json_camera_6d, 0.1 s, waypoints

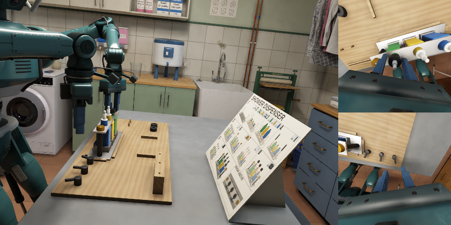R -238 37 705, -10 96 25, 44 27 -86, 35. L -229 -15 1071, -11 96 26, -47 19 -86, 42. Base. Camera 426, 10 -96 -26
{"right": {"position": [-0.238, 0.037, 0.705], "rotation": [0.893, -0.026, 0.450, 0.440, 0.268, -0.857], "gripper": 0.035}, "left": {"position": [-0.229, -0.015, 1.071], "rotation": [0.878, 0.215, -0.428, -0.467, 0.185, -0.865], "gripper": 0.042}, "base": [0.000, 0.000, 0.000]}

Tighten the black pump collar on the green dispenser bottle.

{"right": {"position": [-0.239, 0.037, 0.705], "rotation": [0.896, -0.025, 0.444, 0.434, 0.268, -0.860], "gripper": 0.035}, "left": {"position": [-0.229, -0.014, 1.070], "rotation": [0.989, 0.130, -0.073, -0.104, 0.249, -0.963], "gripper": 0.042}, "base": [0.000, 0.000, 0.000]}
